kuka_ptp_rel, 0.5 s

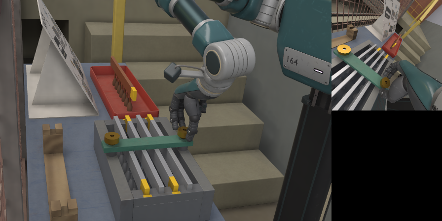R joints 105 14 -111 104 -74 106 9, 423 -32 123, 0 1 -100, -23 -97 -1, 37, tips 15 21 124, 24 73 125, 6 73 125, -10 40 66, -21 39 60. Torso joints 663. Base. Camera 968 573 549, -57 -70 -43, -80 59 10

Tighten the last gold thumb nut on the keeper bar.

PTP_REL {A1 5.84, A2 7.23, A3 -4.37, A4 23.20, A5 -32.97, A6 -13.42, A7 -43.81}
GRIP(37.3)
SET_torso({t1 0.9})
